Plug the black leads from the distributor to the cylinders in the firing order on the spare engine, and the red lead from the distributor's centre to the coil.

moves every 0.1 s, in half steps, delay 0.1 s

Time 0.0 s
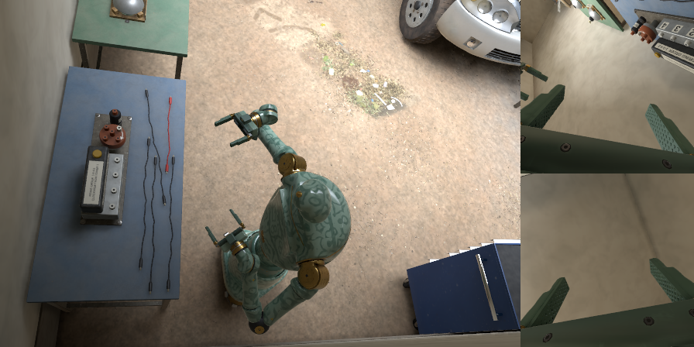C561 R559832441416508446551477417110e610894500 L565878370442509581428541444110e622918274

hold
R502494501 L502494501e496478485
R503480500e517476510 L503480500e493440462
R504464501e526458515 L503466500e495408454
R506452499e526446515 L506454499e494394458
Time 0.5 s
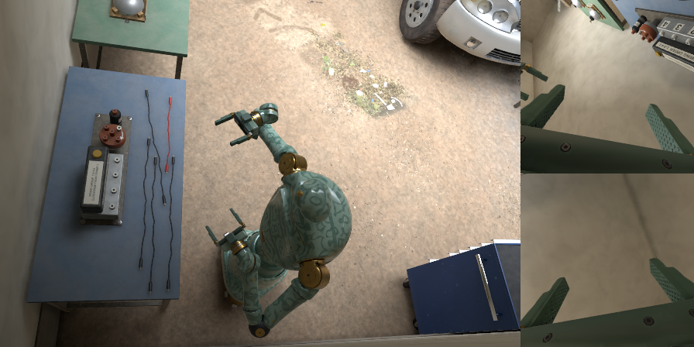C561 R559829441416508446551477417110e612891501 L565875371442509581428541444110e621912270

R503446500e522438514 L503446500e492392464
R500450500e519444512 L500450500e495404474
R501498498e495504496 L498498499
hold
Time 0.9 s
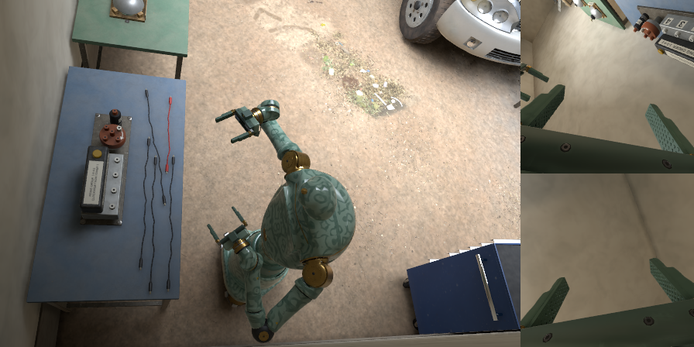C561 R559825441416508446551477417110e615884503 L565870371442509581428541444110e620900265

hold
hold
hold
hold
